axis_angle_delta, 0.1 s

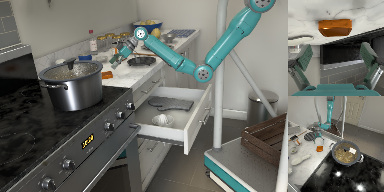R 969 -370 974, 74 -18 -65, 24 97 0, 96. Camera 1402 973 1385, -38 -83 -40, -89 45 -8

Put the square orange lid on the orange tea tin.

position: 2.1 -0.5 -1.8; rotation: -0.02 -0.15 0.99 0.3
